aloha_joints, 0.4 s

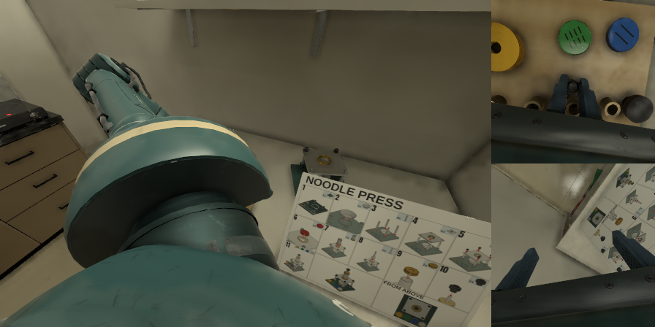R joints 132 27 -115 104 -55 79 -115, 407 -91 361, 0 0 -100, 0 100 0, 110. L joints 59 112 -117 115 -142 24 72, 190 548 26, 29 17 -94, 53 -85 1, 16. Torso joints 474. Base. Head 66 42. Camera 63 77 589, 30 69 -66, 92 -40 0
[1.033, 1.948, -2.044, 2.014, -2.475, 0.411, 1.259, 0.15, 2.302, 0.471, -2.009, 1.814, -0.956, 1.386, -2.002, 1.00, 0.474, 0.000, 0.000, 0.000, 1.159, 0.726]

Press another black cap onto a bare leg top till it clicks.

[0.901, 2.036, -1.796, 2.119, -2.243, 0.482, 1.076, 0.00, 2.301, 0.470, -2.010, 1.812, -0.956, 1.386, -2.003, 1.00, 0.474, 0.000, 0.000, 0.000, 1.159, 0.726]
